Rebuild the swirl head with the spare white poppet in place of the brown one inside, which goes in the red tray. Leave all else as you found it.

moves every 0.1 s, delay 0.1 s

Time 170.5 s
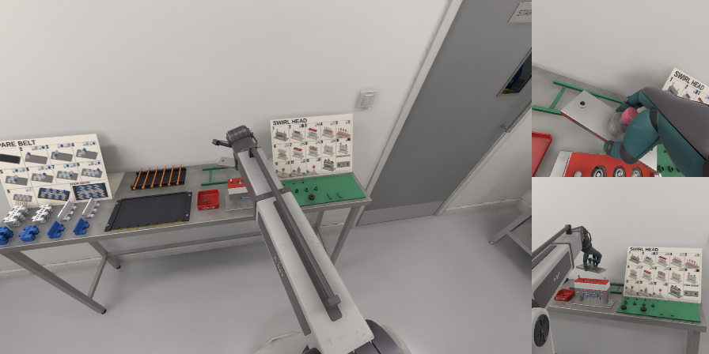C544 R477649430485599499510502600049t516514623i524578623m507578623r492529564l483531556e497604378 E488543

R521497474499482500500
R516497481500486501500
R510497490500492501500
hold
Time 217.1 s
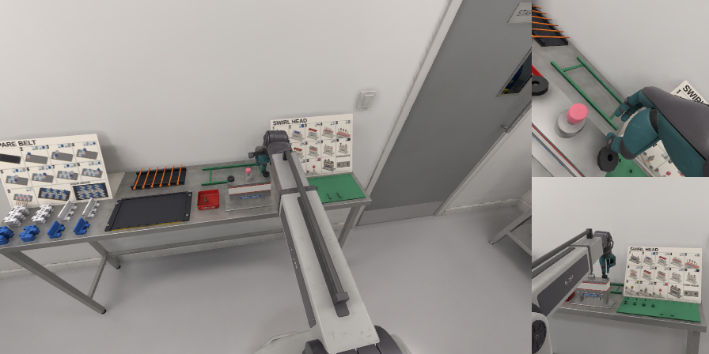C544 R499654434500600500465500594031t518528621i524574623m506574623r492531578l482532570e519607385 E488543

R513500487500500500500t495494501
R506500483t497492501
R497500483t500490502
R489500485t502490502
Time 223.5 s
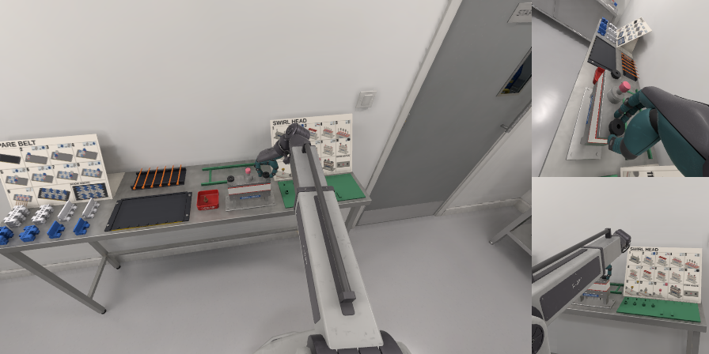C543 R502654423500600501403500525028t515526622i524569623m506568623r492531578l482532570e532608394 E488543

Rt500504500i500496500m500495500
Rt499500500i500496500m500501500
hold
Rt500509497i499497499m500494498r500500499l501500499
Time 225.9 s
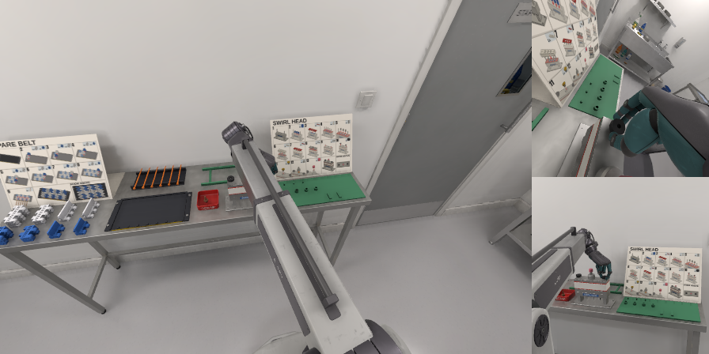C544 R502654423500600501599500487023t514529622i524566623m506567623r492529564l483531557e484608399 E488543

Rt501499500
Rt501499500i500501500m500500499
Rt501497500i499503500m500502500r500500499
Rt500494500i499507500m500506500r500500503l500500503
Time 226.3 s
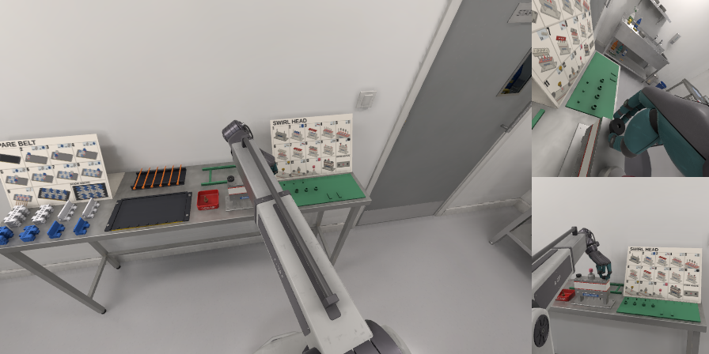C544 R502655423500600500599500487027t515527622i524568623m506569623r492529565l483531557e484608400 E488543

Rt500494500i500507500m500507500r499501507l500499505
Ri500504500m500504500r499501505l500501509
Rr500501503l500501505
Rr500501503l500501503
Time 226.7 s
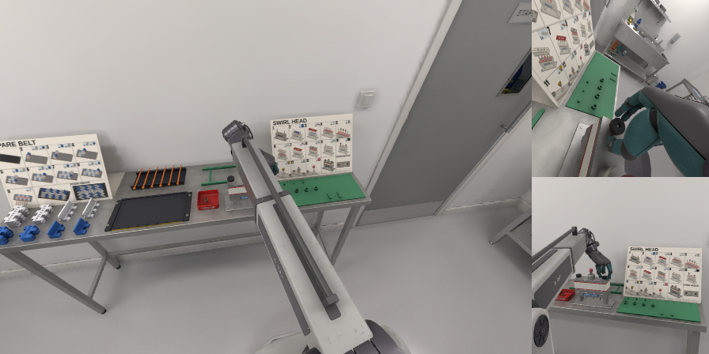C544 R502655423500600500599500487039t515521622i523574623m506575623r492530573l482531565e484608400 E488543

Rm500499500r500501503l500500502
Rl500501502
Rr499501503l500501502
Rl500501502
Rr500500502l500501502
R501500501500496500500l500500502
R502501501500475500500l500500502
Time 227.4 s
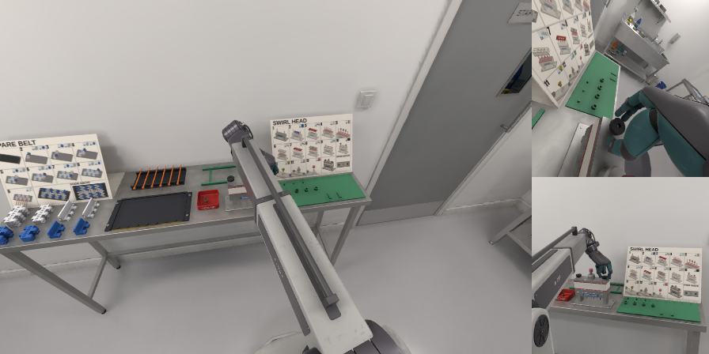C544 R502655423500600500599500489038t515521622i523574623m506574623r491531578l482532568e484608400 E488543

R502501500500453500500l500500503
R502500499500441500500l500500502
R501499499501438500500
R501499499501438500500
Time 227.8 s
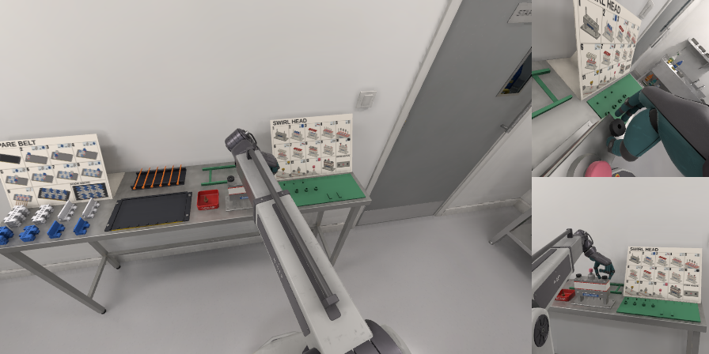C543 R502655423500600499580501560038t515521622i523574623m506574623r492531578l482532570e492608381 E488543

R501499499501439501500
R501499500501439501500
R501499500501439501500
R502499501501439501500
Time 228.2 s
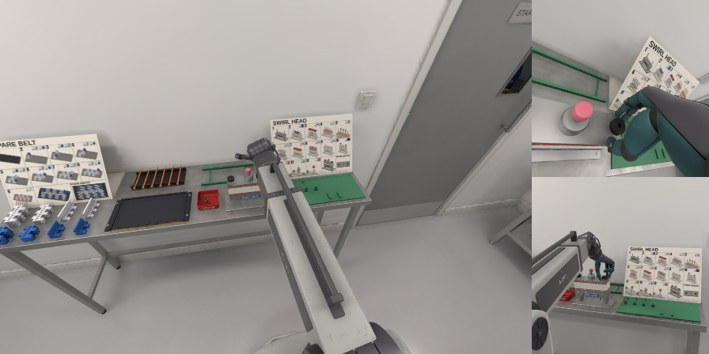C543 R502655422501600498506501600038t515521622i523574623m506574623r492531578l482532570e511608371 E488543

R502499501501442501500t500502500i501496500m501497500
R502499502501463502500t500505500i501493500m501494500
R501499502501485502500t500505500i500493500m500494500
Rt500505500i500493500m500494500
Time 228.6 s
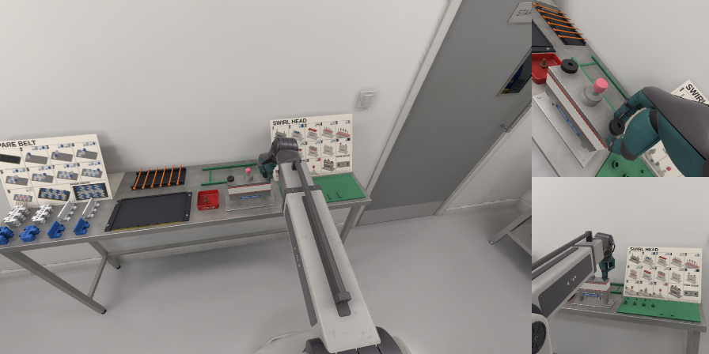C544 R502655423500600500452500588029t515525622i524568623m507569623r492531578l482532570e523608375 E488543

Rt500505500i500493500m500494500
Rt500505500i500498500m500494500
Rt500501499i499496499m500498499
Rt501515495i498489498m499492496r500500498l501500499
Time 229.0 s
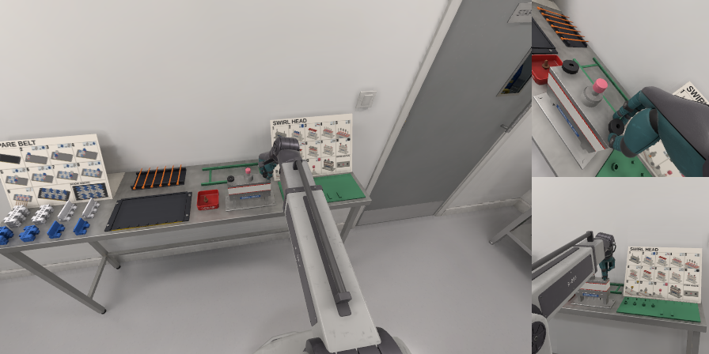C544 R502655423500600500452500588024t515527622i524566623m507566624r492531578l482532570e523608376 E488543

Rt503528488i497482495m499485493r500499496l501499496
R501500500t504535483i497478494m499481491l502499496
R501500500500503500500i497478493r500499496l502499496
R501500500500517500500t505535483i496477493m499481491r500499496l502500496
R501500500499533500500t505535482r500499496l501499496
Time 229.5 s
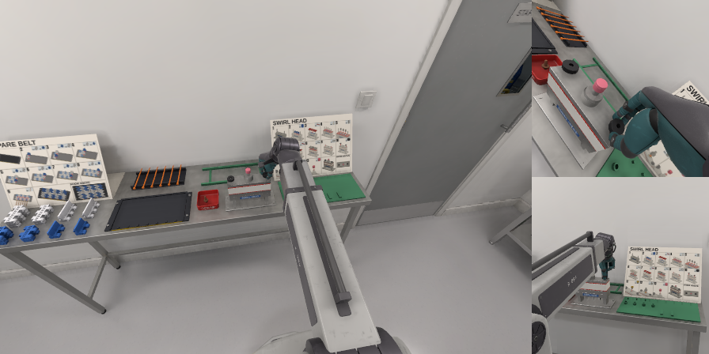C544 R502655423500600500461500592020t515530621i525564623m506564623r492530573l483531564e521609374 E488543

R501500500500542500500r500499496l501499496
R501500501500544499500r500499496l500499496
R501500501500544499500r500499496
R501500501500544500500r500499496l500501498
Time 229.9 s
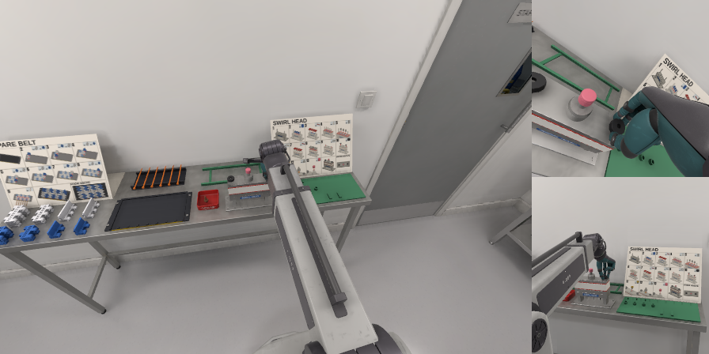C543 R502655423500600500513500599020t515530621i523565623m505563623r492529569l484530560e508608371 E488543

R501500501500544500500r500500496
R501500501500544499500
R501500501499544499500r500500497l500501499
R501500501499544500500
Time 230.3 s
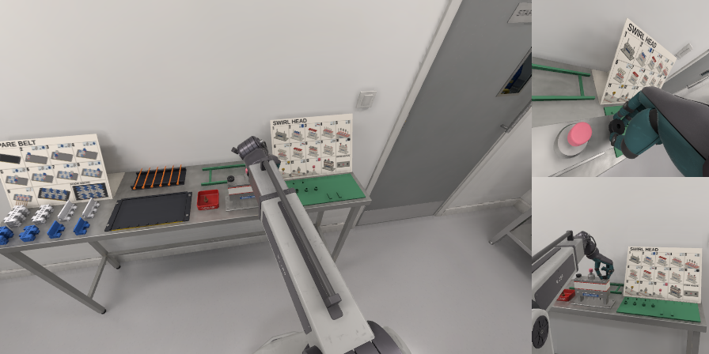C544 R502655423500600501569500572019t513529621i523564623m505563623r492528566l483531558e494608378 E488543

R501500501499543500500t507529487i498482495m501486494r500500497
R501500501500543500500t508526489i498484496m501488495
R501500500500544500500t510528488i498484495m500486494
R501500500499541500500t509523491i498488497m499488495
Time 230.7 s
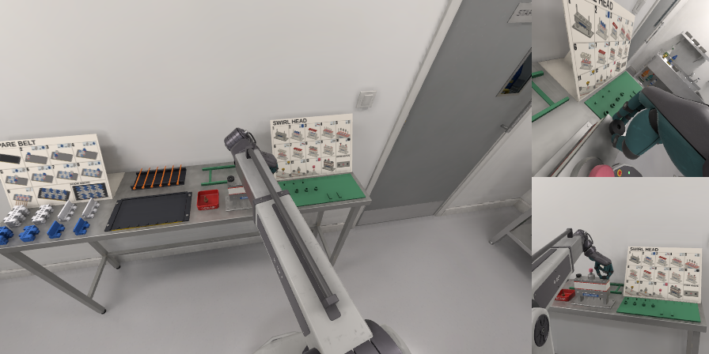C544 R502655423500600501598500519019t509529621i524562623m507564623r492528564l483531556e485608393 E488543

R501500500499527500500t504508498i499496499m499496498r500500499
R501500500499511500500t502499500i499501500m499500500r500500501
R501500500i499502501r500500501
Rt504499500i499502500m500501500r499500500
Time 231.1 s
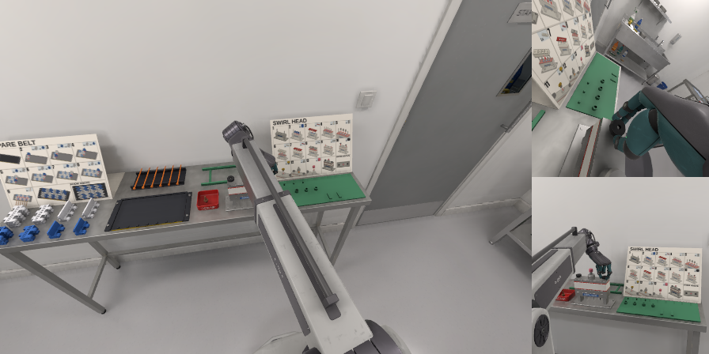C544 R502655423500600501599500487022t506528621i525563623m506565623r492528565l483531556e484608399 E488543

Rt503499500i500501500r500500499
Rt503497500i500503500m501503499
Rt504495500i500507499m500506499r500500503l500499504
Rt505493501i499510499m500508500r499501506l500500504
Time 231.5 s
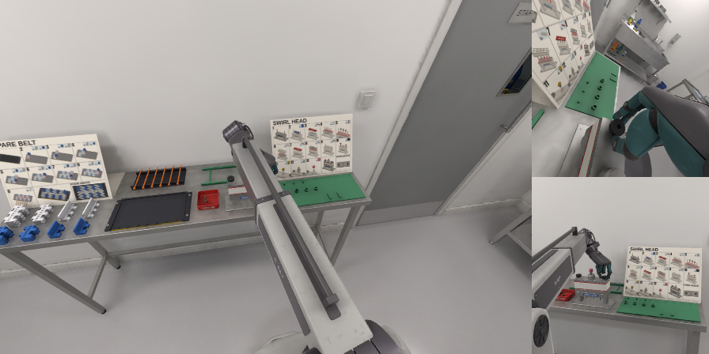C544 R502655423500600500599500487029t510524621i524568623m506569622r492528566l483531557e484608400 E488543

Rt504496501i499507500l500500509
Ri500503500m500502500r499503506l500500505
Rt501501500r500502505l500500506
Rt501501500r500501503l500500505
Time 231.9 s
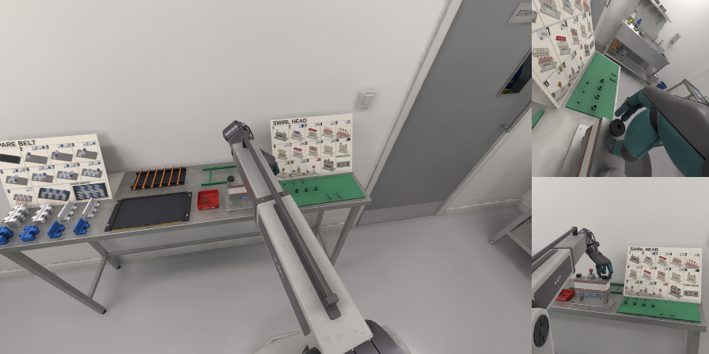C544 R502655423500600500599500487039t514520622i524574623m506574623r491530573l483531564e484608400 E488543

Rr500501503
Rr500500502
Rl500501502
Rr500500501
R501499501t500498500i500502500m500502500
R501491501t500494500i500506500m500506500l500501501
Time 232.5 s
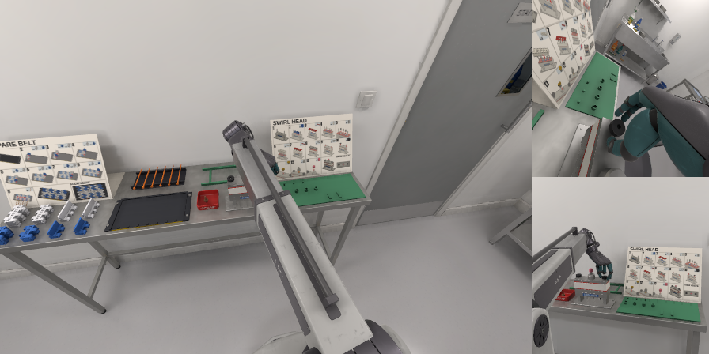C544 R502655423500600500599500487038t515521622i524574623m506574623r491531578l482531569e484608400 E488543

R501482500500499500500t500491500i500509500m500509500l500501501
R501472499500496500500t500491500i500509500m500509500l500501501
R502465499500491500500t500499500i500501500m500501500
R503467496500481500500t500498500i500501500m500502500
